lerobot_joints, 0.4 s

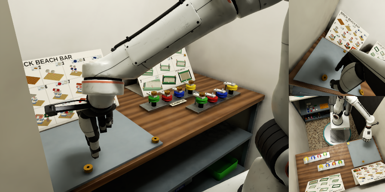R joints -58 1 122 -61 54 77, 415 362 913, 1 -1 -100, 100 -5 1, 22, tips 21 36 177, 22 97 178, 9 62 106, -14 57 93, -30 56 84. Torso joints 427. Base. Camera -155 471 1330, 81 -41 -41, -45 -89 -1
{"j1.pos": -57.8, "j2.pos": 1.5, "j3.pos": 122.5, "j4.pos": -61.5, "j5.pos": 54.1, "j6.pos": 76.8, "grip.pos": 16, "thumb_x.pos": 21.3, "thumb_y.pos": 36.2, "thumb_z.pos": 177.0, "index_x.pos": 21.7, "index_y.pos": 97.1, "index_z.pos": 178.4, "middle_x.pos": 8.8, "middle_y.pos": 61.8, "middle_z.pos": 105.7, "ring_x.pos": -13.8, "ring_y.pos": 57.1, "ring_z.pos": 93.5, "little_x.pos": -30.3, "little_y.pos": 55.7, "little_z.pos": 84.3, "t1.pos": 427.4, "forward.pos": 0.0, "left.pos": 0.0, "turn_left.pos": 0.0}

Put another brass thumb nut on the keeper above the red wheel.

{"j1.pos": -59.1, "j2.pos": 6.1, "j3.pos": 123.6, "j4.pos": -63.8, "j5.pos": 48.2, "j6.pos": 84.3, "grip.pos": 16, "thumb_x.pos": 21.4, "thumb_y.pos": 36.2, "thumb_z.pos": 177.0, "index_x.pos": 21.4, "index_y.pos": 96.7, "index_z.pos": 178.3, "middle_x.pos": 8.5, "middle_y.pos": 61.4, "middle_z.pos": 104.9, "ring_x.pos": -13.9, "ring_y.pos": 57.5, "ring_z.pos": 93.2, "little_x.pos": -30.0, "little_y.pos": 55.9, "little_z.pos": 84.2, "t1.pos": 427.4, "forward.pos": -0.1, "left.pos": -0.2, "turn_left.pos": 0.0}
